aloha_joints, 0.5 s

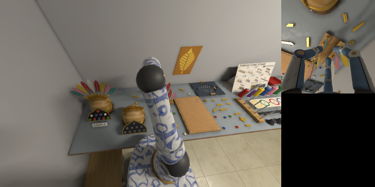R joints -30 34 -42 94 25 62 -20, 545 -6 1035, 0 0 -100, 100 1 0, 33, tips 0 -25 146, 21 12 147, -21 12 147. Torso joints 587. Base. Camera 18 143 1610, 67 -7 -74, -11 -99 0
[-0.516, 0.598, -0.738, 1.640, 0.442, 1.075, -0.355, 0.23, 0.000, -0.025, 0.146, 0.021, 0.012, 0.147, -0.021, 0.012, 0.147, 0.587, 0.000, 0.000, 0.000]

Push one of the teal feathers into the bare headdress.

[-0.490, 0.679, -0.710, 1.704, 0.523, 0.954, -0.425, 0.24, 0.000, -0.025, 0.147, 0.022, 0.012, 0.147, -0.022, 0.012, 0.147, 0.587, 0.000, 0.000, 0.000]
